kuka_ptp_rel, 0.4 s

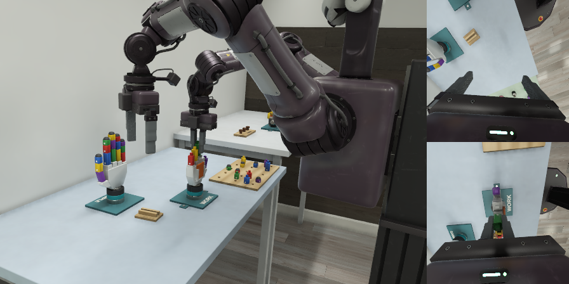R joints 124 7 -117 84 -71 36 66, 510 -15 174, 0 0 -100, -99 -15 0, 16. L joints 160 43 -147 105 -81 43 -163, 444 311 270, 0 -1 -100, -91 41 0, 110. Torso joints 626. Base. Camera -105 860 466, 52 -82 -24, -84 -54 5

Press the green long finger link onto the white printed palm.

R: PTP_REL {A1 -0.59, A2 -0.06, A3 -0.22, A4 -0.18, A5 0.31, A6 -0.41, A7 -0.03}
R: GRIP(0.0)
L: PTP_REL {A1 -0.25, A2 -0.20, A3 -0.02, A4 -0.33, A5 0.08, A6 0.07, A7 -0.13}
